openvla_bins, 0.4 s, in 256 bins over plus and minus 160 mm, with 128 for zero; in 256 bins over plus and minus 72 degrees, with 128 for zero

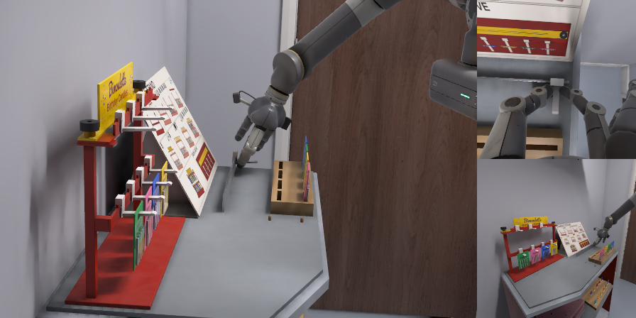R 13 -3 1962, -46 85 26, 7 -26 96, 9, tips 0 -18 176, 30 126 155, 0 15 179, -30 126 156. Base. Camera 564, 4 -96 -27

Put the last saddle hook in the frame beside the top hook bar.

128 125 127 128 128 128 0 128 132 127 128 128 128 128 125 126 128 128 128 128 128 128
